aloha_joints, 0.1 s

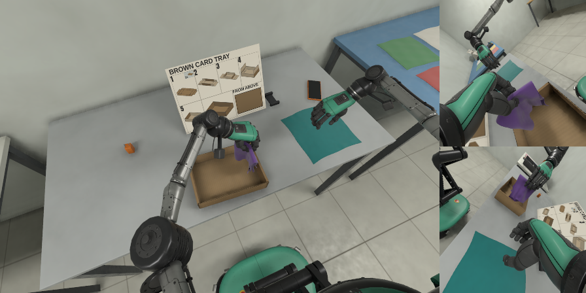R joints 68 51 -61 50 112 -87 -92, 534 -376 942, 0 4 -100, 9 100 4, 44, tips 15 17 124, 21 76 125, 4 76 125, -13 76 122, -27 79 109. L joints 75 15 -73 57 113 -71 -71, 533 -46 969, -4 -18 -98, 21 96 -18, 0, tips 17 -42 123, 22 -56 126, 4 -52 125, -12 -48 122, -28 -51 109. Torso joints 316. Base. Camera 219 162 1601, 49 -16 -86, -36 -93 -4
[1.304, 0.264, -1.269, 0.987, 1.968, -1.235, -1.245, 0.00, 0.017, -0.042, 0.123, 0.022, -0.056, 0.126, 0.004, -0.052, 0.125, -0.012, -0.048, 0.122, -0.028, -0.051, 0.109, 1.183, 0.897, -1.067, 0.874, 1.952, -1.515, -1.605, 0.46, 0.015, 0.017, 0.124, 0.021, 0.076, 0.125, 0.004, 0.076, 0.125, -0.013, 0.076, 0.122, -0.027, 0.079, 0.109, 0.316, 0.000, 0.000, 0.000]

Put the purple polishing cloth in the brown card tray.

[1.281, 0.279, -1.294, 1.010, 1.977, -1.180, -1.241, 0.00, 0.017, -0.057, 0.116, 0.021, -0.043, 0.121, 0.004, -0.047, 0.122, -0.012, -0.048, 0.122, -0.028, -0.050, 0.109, 1.184, 0.898, -1.067, 0.875, 1.952, -1.515, -1.604, 0.45, 0.015, 0.017, 0.124, 0.021, 0.076, 0.125, 0.004, 0.076, 0.125, -0.013, 0.076, 0.122, -0.027, 0.079, 0.109, 0.315, 0.000, 0.000, 0.000]
